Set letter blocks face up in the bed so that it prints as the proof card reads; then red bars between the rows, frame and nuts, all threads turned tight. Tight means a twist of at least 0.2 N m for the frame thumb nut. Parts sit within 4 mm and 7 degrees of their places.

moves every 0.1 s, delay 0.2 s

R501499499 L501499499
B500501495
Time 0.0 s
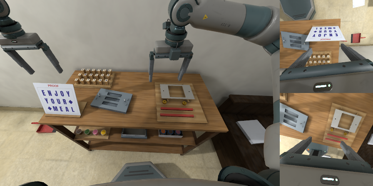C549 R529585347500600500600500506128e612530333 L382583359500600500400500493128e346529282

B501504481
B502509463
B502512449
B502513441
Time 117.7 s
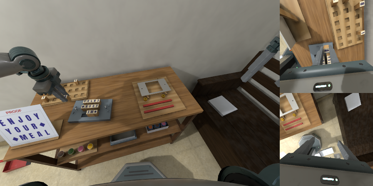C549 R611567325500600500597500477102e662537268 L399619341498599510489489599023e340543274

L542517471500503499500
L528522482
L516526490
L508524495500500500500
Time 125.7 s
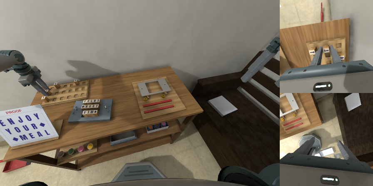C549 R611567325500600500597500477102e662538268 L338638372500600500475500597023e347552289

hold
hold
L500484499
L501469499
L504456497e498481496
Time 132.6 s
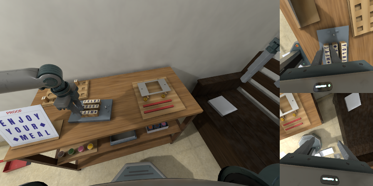C549 R611568325500600501597500477102e662538268 L417629330499600500493500600029e346546288

L579495509500497500500
L582497509500497500497
L583498509500497499497
L583499508500496499500
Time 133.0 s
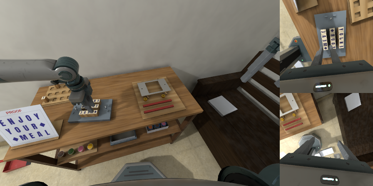C549 R611567325500600500597500477102e662538268 L439624333499600500490500599029e363542309

L583499508500496499500e576501553
L584499509500496499500e578499547
L584499509500497499500e580500541
L584500509500497499500e579501534
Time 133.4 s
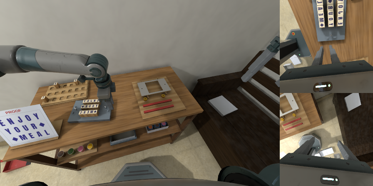C549 R611567325500600500597500477102e662538268 L466624336499600500485500599026e387542327

L583499508501497499500
L583499508501497499500
L583498509501497499500
L583499509501497499500
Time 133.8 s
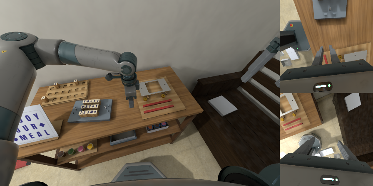C549 R611567325500600500597500477102e661538268 L493624340499600499482500598026e413542338

L583500509501496499500e581505507
Re500497500 L581502509501497499497e580507501
L578506509501497499500e578511497
Re499503502 L565514507501497499497e565515495
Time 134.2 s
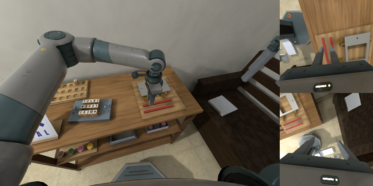C549 R611568325500600500597500477102e661537268 L520625343499600499478500598026e440545341

L546519505e547517494
L526520503e527515496
hold
L503505501
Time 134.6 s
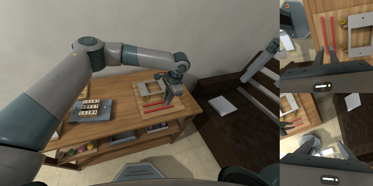C549 R611568325500600500597500477102e661538268 L540629345499600499475500597023e458549339

hold
hold
hold
L503508500
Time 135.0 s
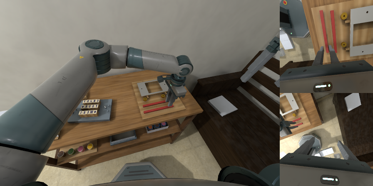C549 R611567325500600500597500477102e661538268 L543632346499600500475500597023e459550339

L506516501
L508523502
L507524502
L504522501
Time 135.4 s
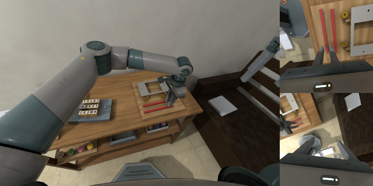C549 R611567325500600500597500477102e661538268 L544635346499600500475500597023e461553339

L502519500
L500512500
hold
hold
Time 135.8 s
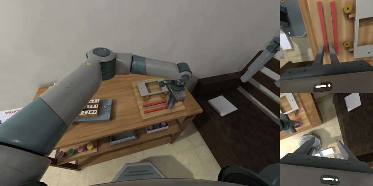C549 R611567325500600500597500477102e661537268 L546642347499600500475500597023e463557338

L499500499500500499485
hold
hold
hold
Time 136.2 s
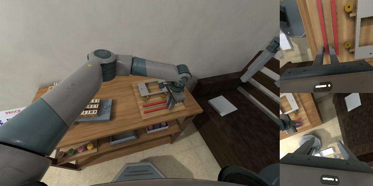C549 R611567325500600500597500477102e661538268 L546643347500600500475500597013e463558338

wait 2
L500484499
L499468499e499480502
Re499499501 L494453499e494470503
L485449498501500500500
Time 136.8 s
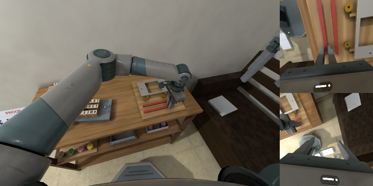C549 R611567325500600500597500477102e661537268 L546639347500600500475500597013e462555338

L466455499503501501500
L445468499505502501500
L428482499506504502500e436480506
Re500501502 L417491499507504502500e426484502
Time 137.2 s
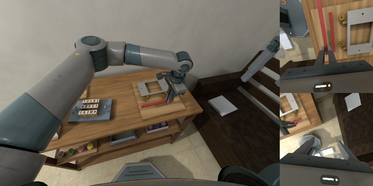C549 R611567325500600500597500477102e661537268 L537625347500600503476497597013e452545340

L412497498507504502500e422486498
L410500498507504502500e419489493
L410500498507504502500e419492488
L410500498507505502500e417492482
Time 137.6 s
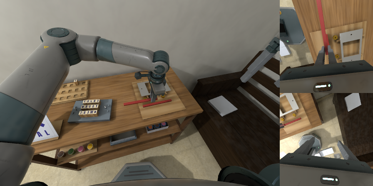C549 R611567325500600500597500477102e661538268 L510623347499599512481488597013e427540340

L409501498507505502500
L409501498507504502500
L410501498507504502500
L411500498508504502500
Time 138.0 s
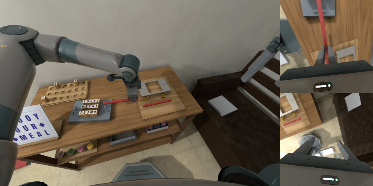C549 R611567325500600500597500477102e661538268 L481623347499598520486480597013e399538333

L412501498507504502500e421500450
L417503498507504502500e428502447
L433508498506503502500
L452513497504502502500
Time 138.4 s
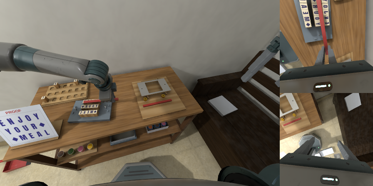C549 R611567325500600500597500477102e662538268 L453624347498596529491471595013e372538317

L472512498
hold
hold
L499499499501500500500
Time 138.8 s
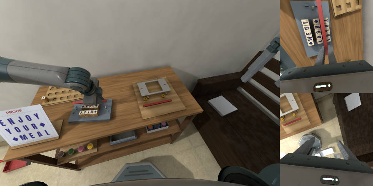C549 R611567325500600500597500477102e662538268 L441628346497595532493468595013e362541308

L499499499
hold
hold
L499501499
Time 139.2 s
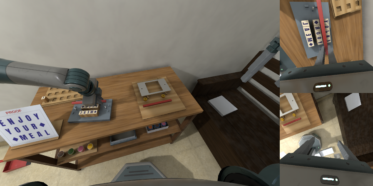C549 R611567325500600500597500477102e662538268 L440628346497595532493467594013e362541308

L499503500
L499505500
L499506500
L499506499
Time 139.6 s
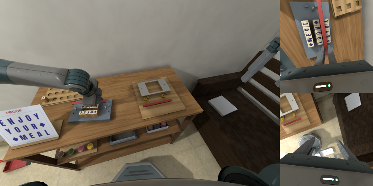C549 R611567325500600500597500477102e662538268 L440629347497595532493467594013e362542308

L499506498
hold
L499503497497500500500
L499502498491500499500
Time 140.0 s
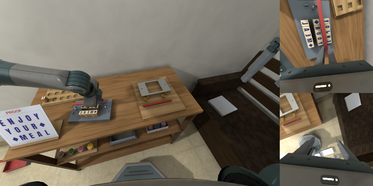C549 R611567325500600500597500477102e662538268 L440631346497595532493467594013e362543308

L499502498485500499500
L500502499482500499500
L500503499482501499500
L501503499482500498500
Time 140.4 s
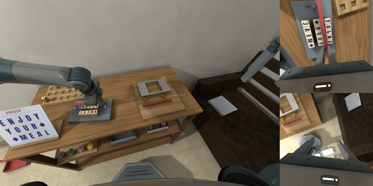C549 R611567325500600501597500477102e662538268 L440632346498598519493480598013e363542309

L500504499485500498500
L500505499490500499500e509500508
L499506500495500501500
L499506500
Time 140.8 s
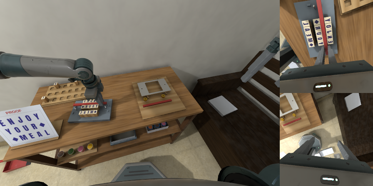C549 R611567325500600500597500477102e662538268 L440634346500600502493498600013e366542312

L499507500
L499507499500500501500
L499507499
L499507500
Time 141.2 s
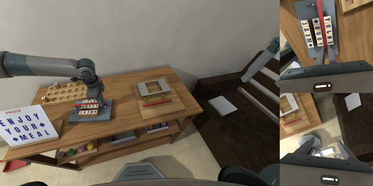C549 R611567325500600500597500477102e662538268 L440636346498600500493500600013e367542313

L500506500
L501505500
L501505499
L500505499500500498500
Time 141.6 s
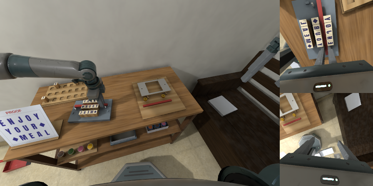C549 R611567325500600500597500477102e662538268 L440638347498600500493500600013e368544314

L500504499
hold
hold
hold
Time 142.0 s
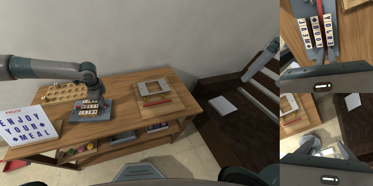C549 R611567325500600500597500477102e662538268 L441640347499600500493500600013e367545314

L499500499500500500510
L499500499500500500507
hold
hold
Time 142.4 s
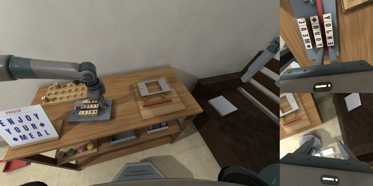C549 R611567325500600500597500477102e662538268 L441640347500600500493500600020e367545314

L499496499
L500483499
L501470499
L506463499
L515463501500499500500
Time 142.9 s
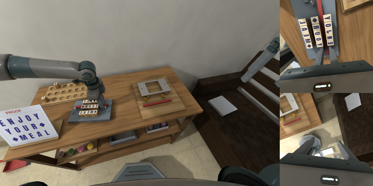C549 R611567325500600500597500477102e662538268 L441636347500600500493500600020e367543313

L535470503500498500500e527481520
L555479505500497500500e545485533
L572488507500496500500e559490541
L581494508500496500500e569495543
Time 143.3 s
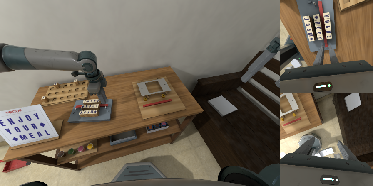C549 R611567325500600500597500477102e662538268 L450626348500600500491500600020e374537318

L584498507500496499500e576501541
L586499507500496499500e577501536
L586499507501495499500
L586499507501495499503
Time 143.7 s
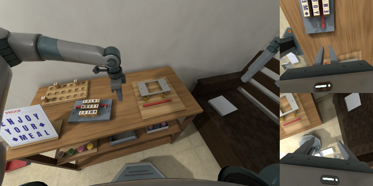C549 R611567325500600500597500477102e662538268 L477624351499600500487500599020e397536331

L586499507501496499500
L586499507500496499500e583507515
L585499507500496499500e585508510
L585500507501495499500e583507504
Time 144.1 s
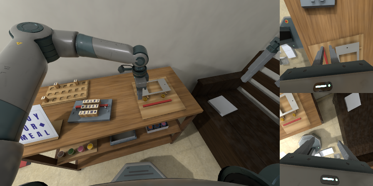C549 R611567325500600500597500477102e661538268 L505624354499600500482500598023e424537339

L582504507501496499500e581511499
L575509507501496499500
L557516505501497499500
L537520504
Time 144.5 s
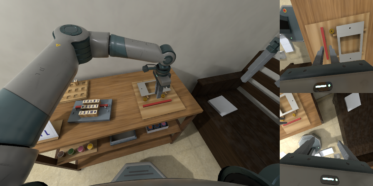C549 R611567325500600500597500477102e661538268 L532626356499600499477501597023e450540340

L517517502
L506509501
hold
hold
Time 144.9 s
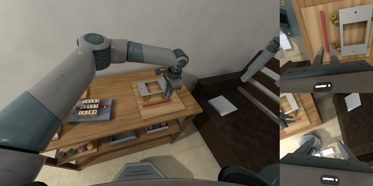C549 R611567325500600500597500477102e661538268 L541631357500600500475500597023e460545339

hold
L502508501
L505516502
L507523502
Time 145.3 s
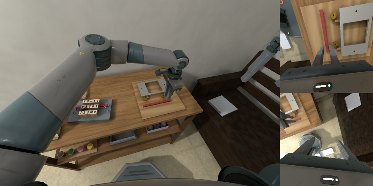C549 R611567325500600500597500477102e661538268 L542632357500600500475500597023e460546339

L507524502
L504522500500499500500
L502518500
L500512499
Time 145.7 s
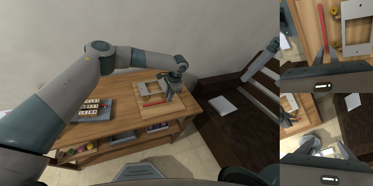C549 R611567325500600500597500477102e661538268 L544640358500600500475500597023e464552338

hold
hold
L499500499501500500484
hold
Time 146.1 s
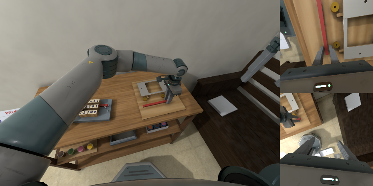C549 R611567325500600500597500477102e661538268 L544643358500600500474500597023e464554338

L499499499
hold
hold
hold
hold
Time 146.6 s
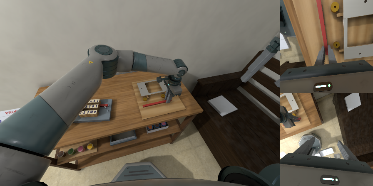C549 R611567325500600500597500477102e661538268 L544643358500600500475500597013e464554338

hold
hold
L498498499
hold
hold
L499499499
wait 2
L499484499e502489500
L498468499e498478500
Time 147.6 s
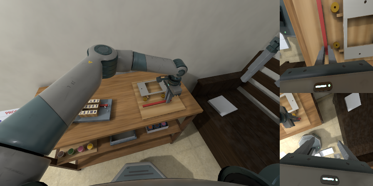C549 R611567325500600500597500477102e661538268 L544643358500600500474500597013e464554338

L494452498e492469501
L486448496499501500500e484468502
L467455492497502500500e465473505
L447467488494503499500e445480507
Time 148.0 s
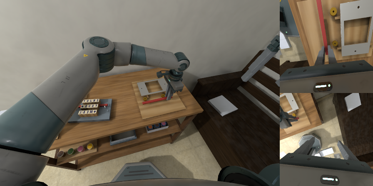C549 R611566325500600500597500477102e661537268 L543630358500600501475499597013e461544338

L429482485492504499500
L418492482491504499500
L413497480491504499500
L411500480491505499500e417504494
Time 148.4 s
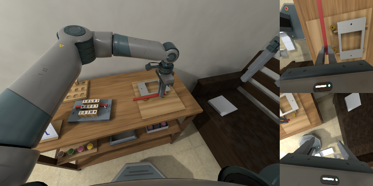C549 R611567325500600500597500477102e661538268 L523623354502600494478506597013e440539340

L411501480491505499500e417503488
L411501479491505500500
L410501479491504500500
L410501480491504500500
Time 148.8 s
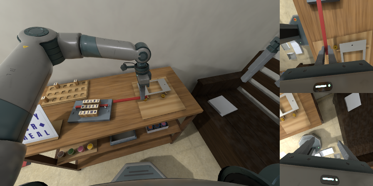C549 R611567325500600500597500477102e661538268 L495623348503599485484515598013e412540337

L410501480492505499500e425505468
L411502480492505499500
L413502480492505499500
L417504481492504500500
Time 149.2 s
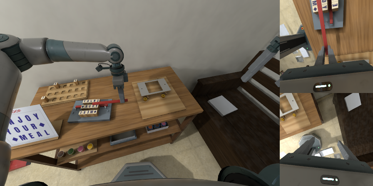C549 R611567325500600500597500477102e662538268 L467623342503597477489524597013e387542327

L432510484493503500500
L451514488495503500500e470509477
L472512492
L486507496
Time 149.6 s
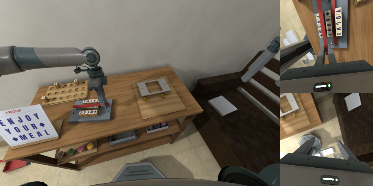C549 R611567325500600501597500477102e662538268 L444626337503595469493531595013e370545316

hold
hold
hold
hold
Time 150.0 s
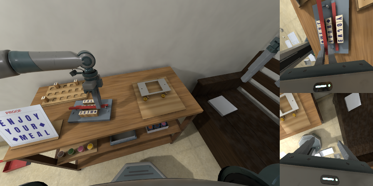C549 R611567325500600500597500477102e662538268 L440628336502595468494532595013e368546314

hold
hold
L500500500
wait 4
L500502498
L500504498
L500506498
